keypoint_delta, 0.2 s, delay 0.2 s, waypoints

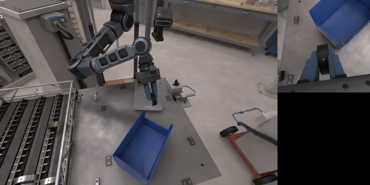R 80 441 374, 24 83 -50, -91 1 -42, 23. Camera 610, 3 74 67, 100 -4 0

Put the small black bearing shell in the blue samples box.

R510491447442498470479498502
